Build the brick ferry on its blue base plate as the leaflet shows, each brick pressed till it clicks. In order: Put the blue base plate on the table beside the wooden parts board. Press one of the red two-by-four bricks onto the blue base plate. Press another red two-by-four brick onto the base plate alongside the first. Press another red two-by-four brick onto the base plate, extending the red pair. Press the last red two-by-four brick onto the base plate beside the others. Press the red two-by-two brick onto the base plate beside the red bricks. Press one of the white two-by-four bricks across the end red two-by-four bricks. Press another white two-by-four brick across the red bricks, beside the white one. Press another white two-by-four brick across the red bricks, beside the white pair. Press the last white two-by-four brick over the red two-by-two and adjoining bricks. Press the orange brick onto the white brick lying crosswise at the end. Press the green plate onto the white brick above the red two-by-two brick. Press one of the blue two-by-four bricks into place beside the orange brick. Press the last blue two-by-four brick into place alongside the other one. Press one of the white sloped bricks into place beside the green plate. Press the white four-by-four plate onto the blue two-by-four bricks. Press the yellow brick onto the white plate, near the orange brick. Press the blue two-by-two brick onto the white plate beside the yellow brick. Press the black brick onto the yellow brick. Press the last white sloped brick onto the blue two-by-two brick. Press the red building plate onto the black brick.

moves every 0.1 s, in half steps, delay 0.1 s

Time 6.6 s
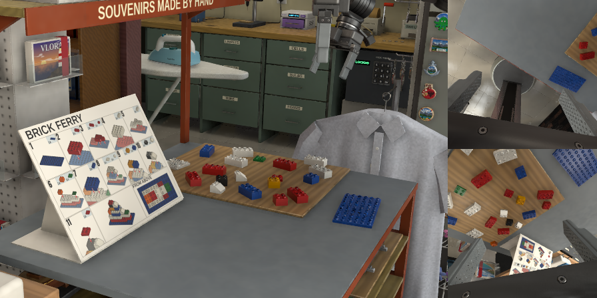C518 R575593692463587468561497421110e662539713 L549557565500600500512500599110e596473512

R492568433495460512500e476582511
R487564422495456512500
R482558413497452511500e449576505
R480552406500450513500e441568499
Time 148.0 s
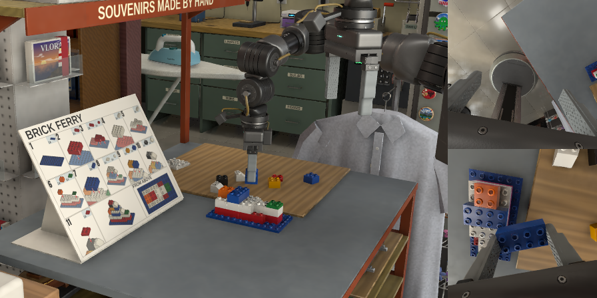C518 R522644633500600500513500599062e559557676 L554569518500600500470500595110e619485489

R498498452500538500500e474484468
R499500450500534500500e473480464
R501506448500530500500e472484463
R500508458500522500500
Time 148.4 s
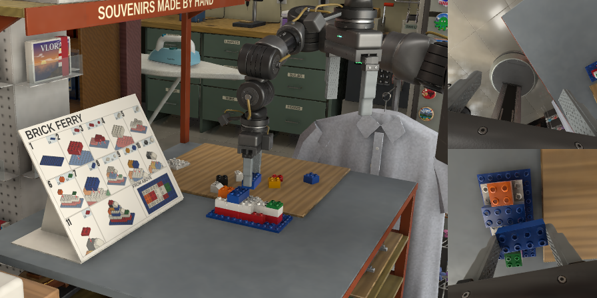C518 R522644623500600500537500593062e553554668 L554569517500600500470500595110e619485489

R499506477
hold
hold
hold
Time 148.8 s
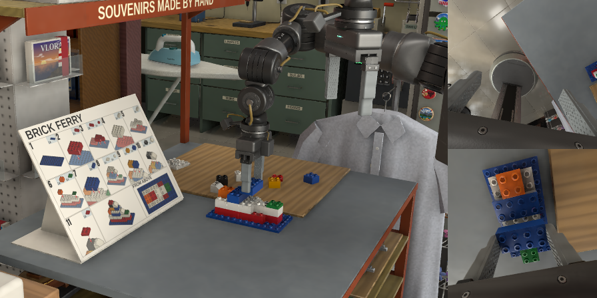C518 R522645619500600500544500590062e552554666 L554569517500600500470500595110e619485489

hold
hold
R498510499
R496520501
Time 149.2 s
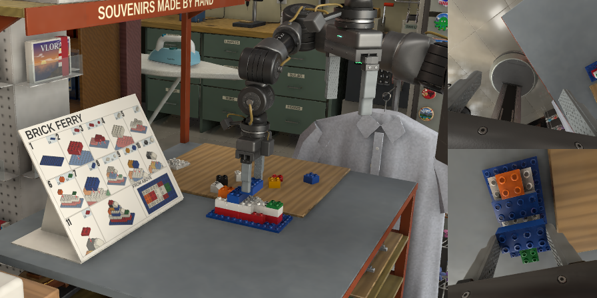C518 R522645619500600500544500590062e551554666 L554569517500600500470500595110e619485489

R496524501
R496520501
R498516501
R500514500
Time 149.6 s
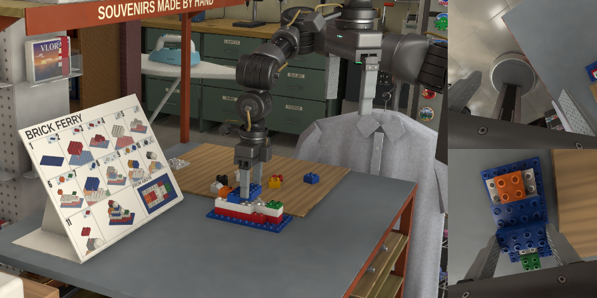C518 R521650619500600500544500590062e551556666 L554569518500600500470500595110e619485489

R500514500
R500518500
R500522500
R500530500
